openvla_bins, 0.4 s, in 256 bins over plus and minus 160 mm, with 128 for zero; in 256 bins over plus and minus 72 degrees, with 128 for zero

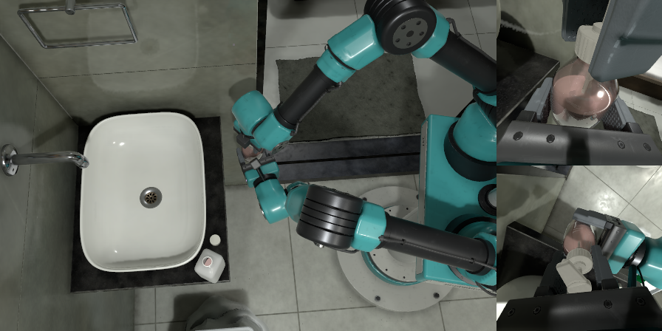R 13 -66 1297, 1 32 95, 73 65 -23, 35. L 11 -46 1374, -34 -84 43, 94 -33 10, 66. Camera 2077, -1 -33 -94

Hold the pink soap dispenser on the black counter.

128 128 129 128 126 122 224 128 128 128 128 128 128 167
